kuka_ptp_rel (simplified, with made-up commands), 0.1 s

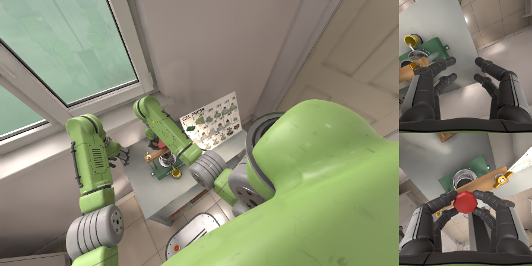R joints -9 -13 83 41 123 144 -111, 509 -128 235, 0 0 -100, -45 -89 0, 26, tips 19 -21 145, 18 21 145, -18 21 145, -18 -21 145. L joints -15 5 66 40 122 145 20, 548 74 236, 0 1 -100, 46 89 0, 35, tips 19 25 146, 18 -26 146, -18 -25 146, -18 26 146. Torso joints 773. Base. Camera 92 -45 851, 47 -36 -81, -61 -79 0

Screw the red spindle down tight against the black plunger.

R: PTP_REL {A1 0.07, A2 0.76, A3 -2.29, A4 2.49, A5 -1.62, A6 2.20, A7 10.94}
R: GRIP(11.0)
R: SET_thumb({thumb_x 0.1, thumb_y 3.0, thumb_z -1.1})
R: SET_index({index_x 0.0, index_y -3.9, index_z -2.0})
R: SET_middle({middle_x 0.0, middle_y -3.9, middle_z -2.0})
R: SET_ring({ring_x 0.0, ring_y 4.0, ring_z -2.0})
L: GRIP(35.0)
